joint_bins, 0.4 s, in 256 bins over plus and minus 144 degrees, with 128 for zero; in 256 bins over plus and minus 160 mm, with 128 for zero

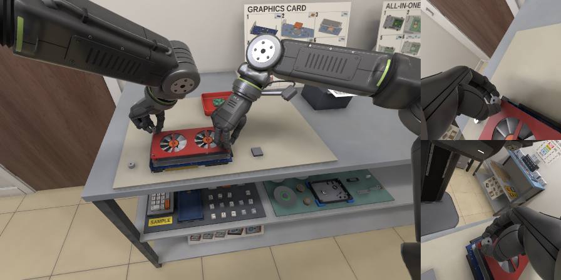R joints 106 43 -99 99 137 -77 -71, 432 -99 68, -1 0 -100, -55 84 0, 7, tips 11 29 104, 20 48 106, 5 50 105, -9 36 47, -18 35 43. L joints 137 5 -134 98 109 -81 132, 507 82 72, 0 0 -100, -48 -88 0, 7, tips 12 -30 104, 21 -50 105, 6 -49 105, -8 -36 47, -18 -35 42. Torso joints 533. Base. Camera 135 -12 386, 70 -10 -71, -14 -99 0

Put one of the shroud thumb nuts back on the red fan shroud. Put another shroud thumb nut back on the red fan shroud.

128 128 128 128 128 128 128 0 128 128 128 128 128 128 128 128 128 128 128 128 128 128 128 129 129 129 129 126 129 125 0 129 128 128 127 128 128 128 128 128 128 128 128 128 128 128 128 128 128 128
